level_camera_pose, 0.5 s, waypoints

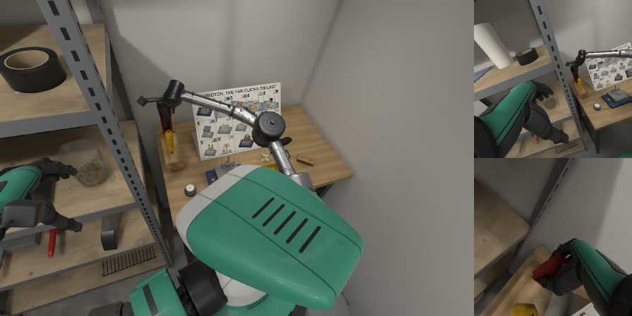R -227 664 716, -5 100 -3, -48 0 88, 37, tips 21 20 124, 20 73 126, 3 71 125, -13 67 122, -27 66 109. L -254 392 200, 22 92 32, 40 21 -89, 90, tips 15 6 124, 21 -99 125, 4 -100 125, -12 -100 122, -28 -100 105. Base. Camera 850, 8 77 63, 99 -11 0
R443666429495600497452500588037t500500500i500500500m500500500r500500500l500500500 L436598300522592532540521411090t500500500i500500500m500500500r500500500l500500500 B500500500

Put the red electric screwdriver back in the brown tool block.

R444666429495600497453500588055t496489500i500512500m500512500r500515500l501516500 L437598300522592532540521411090t500499500
